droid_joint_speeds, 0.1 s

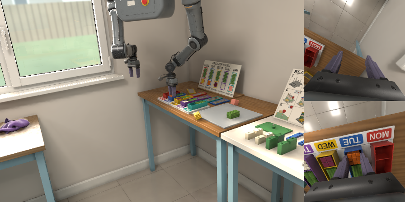R joints 24 2 -73 58 -44 -55 140, 300 38 860, 0 0 -100, 51 86 0, 34. L joints -19 -9 26 111 -8 -90 -29, 285 360 994, 0 0 -100, 18 98 0, 66. Torso joints 720. Base. Camera -1297 -863 1400, 79 54 -30, 54 -84 -9

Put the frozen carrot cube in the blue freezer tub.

[0.00, 0.00, 0.00, 0.00, 0.00, 0.00, 0.00, 0.50, 0.00, 0.00, 0.00, 0.00, 0.00, 0.00, 0.00, 0.29, 0.000, 0.000, 0.000, 0.00]
